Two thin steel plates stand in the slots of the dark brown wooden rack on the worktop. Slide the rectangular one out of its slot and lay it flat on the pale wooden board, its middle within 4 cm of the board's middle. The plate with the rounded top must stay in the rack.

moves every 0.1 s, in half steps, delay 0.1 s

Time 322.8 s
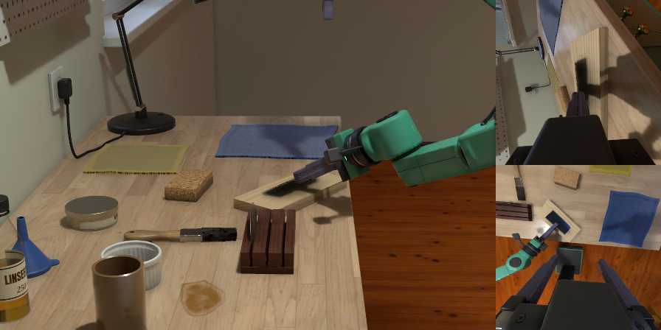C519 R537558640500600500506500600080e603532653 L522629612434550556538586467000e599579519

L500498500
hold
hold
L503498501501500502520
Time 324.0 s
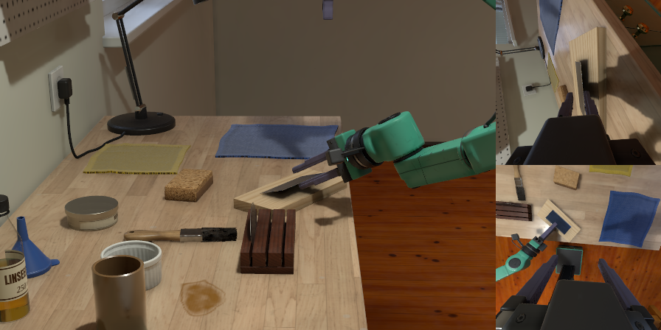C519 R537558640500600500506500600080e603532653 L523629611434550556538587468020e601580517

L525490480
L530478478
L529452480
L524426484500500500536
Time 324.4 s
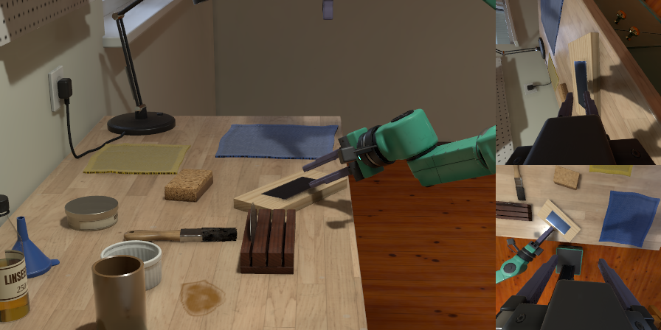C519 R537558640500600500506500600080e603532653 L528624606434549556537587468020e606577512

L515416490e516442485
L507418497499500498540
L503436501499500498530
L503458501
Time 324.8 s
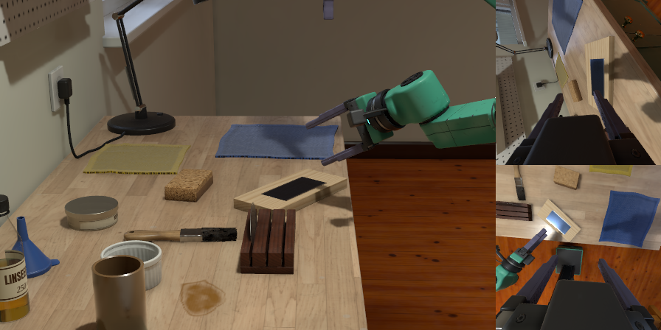C519 R537558640500600500506500600080e603532653 L530608605434550556538587468080e609566509

L503478501
hold
hold
hold
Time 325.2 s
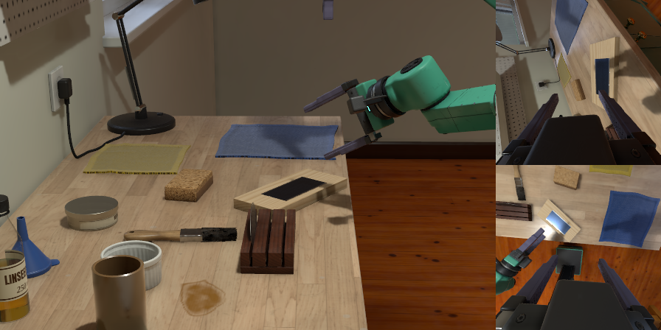C519 R537558640500600500506500600080e603532653 L530605605434550556538586468080e609565509

hold
hold
hold
hold
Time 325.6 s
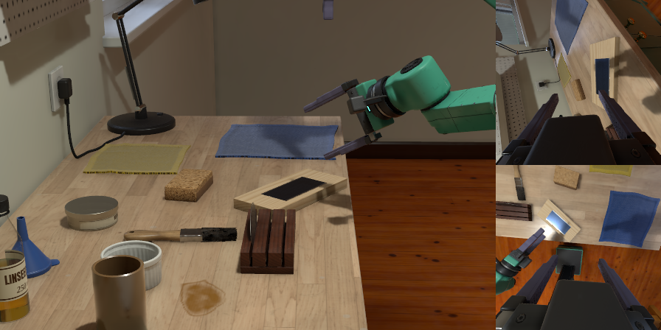C519 R537558640500600500506500600080e603532653 L530605605434550556538586468080e609565509

hold
hold
hold
hold
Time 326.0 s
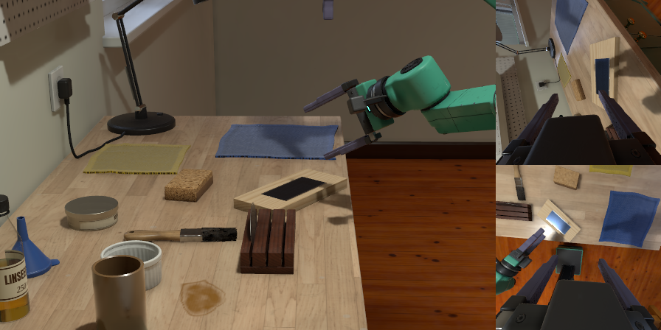C519 R537558640500600500506500600080e603532653 L530605605434550556538586468080e609565509

done
